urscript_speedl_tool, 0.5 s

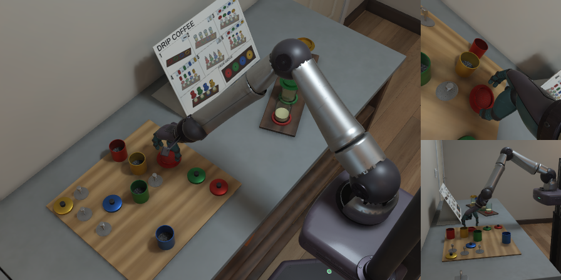R -133 1267 907, 0 100 0, -76 0 65, 66, tips 15 6 124, 24 88 126, 6 87 126, -10 40 66, -21 39 59. Base. Camera 2180, 0 80 60, 100 0 0

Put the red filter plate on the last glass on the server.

speedl(in_tool([0.001, 0.000, 0.040, 0.00, 0.00, 0.00]), a=5)
rq_move(86)
set_thumb([0.000, 0.001, 0.000])
set_index([-0.001, -0.002, 0.000])
set_middle([0.000, -0.001, 0.000])
set_ring([-0.001, 0.000, 0.002])
set_little([0.000, 0.000, 0.000])
set_base([0.000, 0.000, 0.000])
